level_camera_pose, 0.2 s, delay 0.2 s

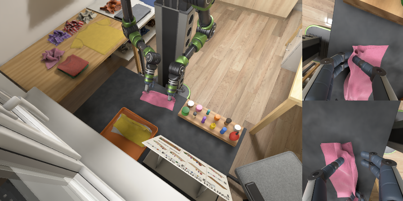R -73 963 686, -4 100 -5, 42 6 91, 40, tips 0 -29 145, 12 28 147, -12 28 147. L 76 981 611, -1 100 -1, -39 -2 -92, 0, tips 0 8 145, 12 -9 147, -12 -9 146. Base. Camera 1000, -6 85 52, 100 7 0
R482741421496600495542506591040t500500500i500500500m500500500 L519745403499600499461498408000t500500500i500500500m500500500 B500500500

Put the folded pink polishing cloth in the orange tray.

R481744420496600494540507592040 Lt500486494i500513495m500511496
